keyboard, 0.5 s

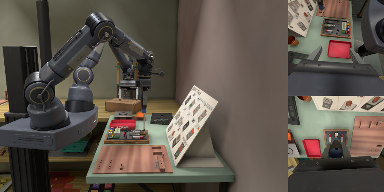R 3 257 1150, -1 100 0, 12 0 -99, 33. L -92 285 1374, 3 71 -71, -100 0 -4, 90. Base. Camera 443, 0 19 98, 100 -1 0

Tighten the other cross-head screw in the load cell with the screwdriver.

R> a1 r12 q13 x33
